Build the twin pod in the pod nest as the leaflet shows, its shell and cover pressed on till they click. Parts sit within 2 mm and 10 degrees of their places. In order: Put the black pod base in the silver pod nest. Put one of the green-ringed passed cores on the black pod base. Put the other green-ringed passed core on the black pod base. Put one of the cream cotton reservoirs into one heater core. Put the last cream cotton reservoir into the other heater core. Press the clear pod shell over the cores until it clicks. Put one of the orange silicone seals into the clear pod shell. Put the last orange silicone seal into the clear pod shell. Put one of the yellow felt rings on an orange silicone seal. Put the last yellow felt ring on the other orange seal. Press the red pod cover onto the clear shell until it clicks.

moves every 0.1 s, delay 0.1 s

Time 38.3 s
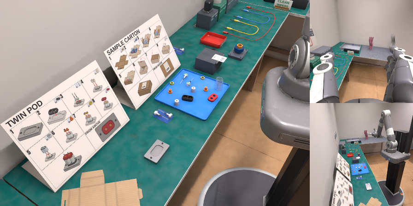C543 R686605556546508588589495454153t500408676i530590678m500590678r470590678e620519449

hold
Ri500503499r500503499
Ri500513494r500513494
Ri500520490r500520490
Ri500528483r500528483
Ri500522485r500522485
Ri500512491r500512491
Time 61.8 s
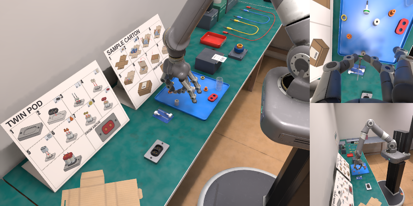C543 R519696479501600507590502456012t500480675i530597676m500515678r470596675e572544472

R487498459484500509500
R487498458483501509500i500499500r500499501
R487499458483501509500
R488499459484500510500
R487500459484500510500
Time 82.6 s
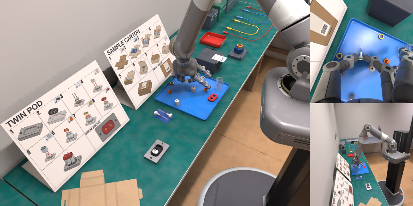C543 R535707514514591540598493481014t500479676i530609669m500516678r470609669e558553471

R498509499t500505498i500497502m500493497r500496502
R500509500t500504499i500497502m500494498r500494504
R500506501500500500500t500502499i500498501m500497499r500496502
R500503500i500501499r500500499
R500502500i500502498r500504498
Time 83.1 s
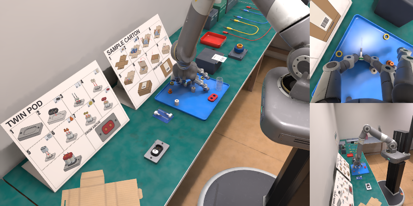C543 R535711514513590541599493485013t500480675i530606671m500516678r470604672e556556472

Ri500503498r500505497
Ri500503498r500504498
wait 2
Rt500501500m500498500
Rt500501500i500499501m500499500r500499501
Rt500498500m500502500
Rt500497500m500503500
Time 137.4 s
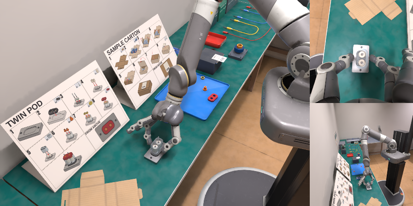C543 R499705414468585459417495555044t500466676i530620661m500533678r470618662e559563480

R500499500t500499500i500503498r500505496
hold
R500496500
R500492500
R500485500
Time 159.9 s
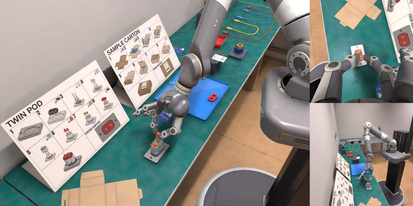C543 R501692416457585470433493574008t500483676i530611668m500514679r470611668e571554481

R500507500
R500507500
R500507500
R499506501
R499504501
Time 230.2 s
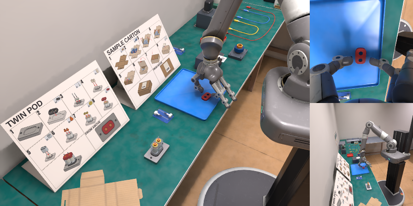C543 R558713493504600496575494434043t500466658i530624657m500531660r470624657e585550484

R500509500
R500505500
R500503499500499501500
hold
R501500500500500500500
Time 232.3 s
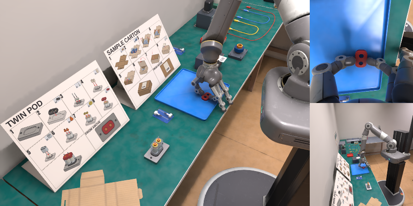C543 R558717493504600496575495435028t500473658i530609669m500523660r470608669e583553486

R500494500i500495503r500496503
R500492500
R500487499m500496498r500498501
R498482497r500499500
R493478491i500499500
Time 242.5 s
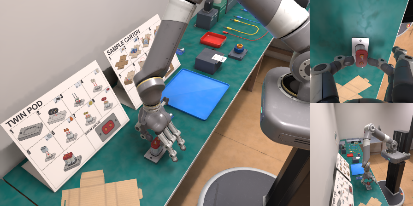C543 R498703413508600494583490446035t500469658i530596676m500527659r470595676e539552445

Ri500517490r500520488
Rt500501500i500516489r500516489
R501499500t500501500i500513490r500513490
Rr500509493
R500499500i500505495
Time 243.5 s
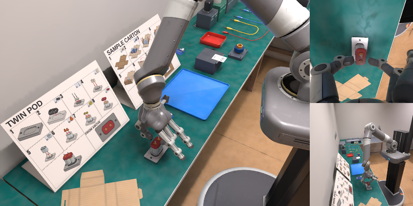C543 R498699413508600494583490446036t500469658i530625657m500528660r470624658e541549445

R500471500i500499501
R500468500
R500469500
R500473500
R500478500
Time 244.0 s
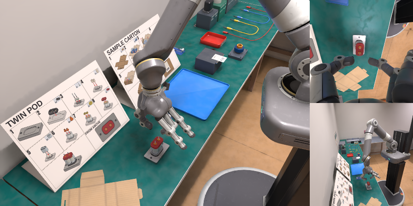C543 R498682413507600494583491446036t500469658i530625657m500528660r470625657e552538445

R500483500
R500488500
R500493500
R500497500
hold
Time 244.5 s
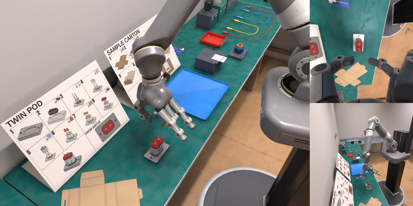C543 R498675413508600494583490446036t500469658i530625657m500528660r470625657e556535444

hold
hold
hold
hold
hold
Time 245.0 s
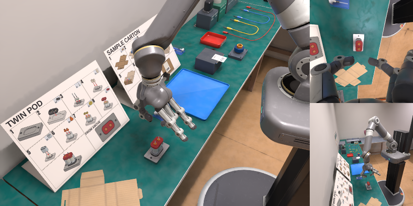C543 R498675413508600494583490446036t500469658i530625657m500528660r470625657e556535444

hold
hold
hold
hold
hold
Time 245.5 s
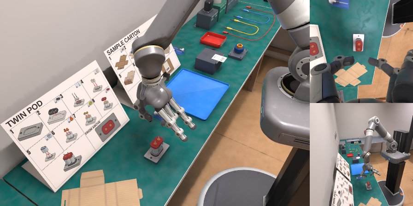C543 R498675413508600494583490446036t500469658i530625657m500528660r470625657e556535444

done
